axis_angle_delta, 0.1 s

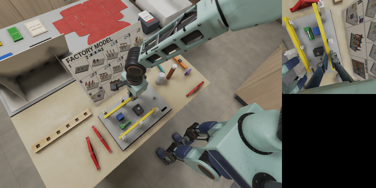R 462 235 128, 0 0 -100, 100 1 0, 11. Base. Camera 283 408 741, 24 -32 -92, -63 -77 10

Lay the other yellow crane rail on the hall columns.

position: 0.6 0.1 -0.4; gripper: 0.0
base: 0.0 0.0 0.0
